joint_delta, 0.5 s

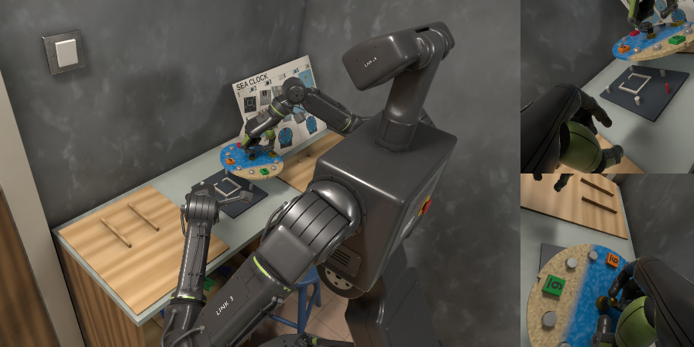R joints 38 42 -29 113 67 -85 -12, 450 -176 136, -1 -5 -100, 56 83 -5, 14, tips 17 26 106, 17 68 108, 6 44 74, -10 40 66, -21 39 59. L joints 15 43 -32 132 43 -59 24, 387 80 99, 6 -35 -93, -82 52 -25, 15, tips 15 -26 124, 15 -68 125, 6 -43 74, -10 -41 66, -22 -39 60. Torso joints 445. Base. Camera -164 679 864, 45 -65 -61, -77 -63 9

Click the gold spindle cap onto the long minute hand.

R550430438417497499402499t499500500i500499498m500500500r500500500l501500499 L499500500501500500500499t500500500i499501500m500500500r500500499l500500500 B500500500
